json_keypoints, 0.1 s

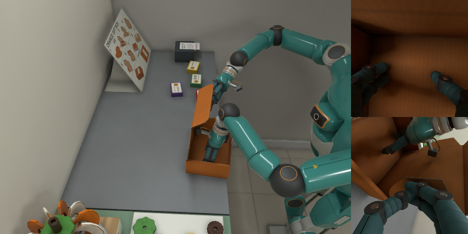R 549 -117 151, 52 70 -49, 29 39 87, 0, tips 0 2 142, 12 0 144, -12 2 144. L 552 42 22, 26 1 -97, -13 -99 -4, 69, tips 0 44 146, 12 -43 147, -12 -43 147. Base. Camera 639 808 920, 4 -74 -67, -100 -5 0
{"right": {"points": [486.9, -200.9, 209.7, 546.4, -120.5, 142.7, 552.3, -112.7, 160.2], "thumb": [0.0, 1.5, 142.0], "index": [11.5, 0.1, 144.3], "middle": [-11.5, 1.7, 144.2]}, "left": {"points": [521.6, 41.7, 137.5, 546.8, -1.8, 19.8, 558.1, 86.7, 23.3], "thumb": [0.0, 43.6, 145.7], "index": [11.5, -42.8, 146.9], "middle": [-11.5, -42.8, 147.0]}, "base": [0.0, 0.0, 0.000]}

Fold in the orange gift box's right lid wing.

{"right": {"points": [501.4, -176.9, 205.3, 564.4, -99.8, 137.5, 570.9, -92.2, 155.2], "thumb": [0.0, 10.5, 137.0], "index": [11.5, -6.9, 141.3], "middle": [-11.5, -4.3, 141.2]}, "left": {"points": [521.4, 43.9, 120.7, 545.1, -3.2, 3.5, 556.4, 88.2, 5.2], "thumb": [0.0, 48.6, 145.7], "index": [11.5, -43.2, 146.9], "middle": [-11.5, -38.7, 149.1]}, "base": [0.0, -0.1, 0.000]}
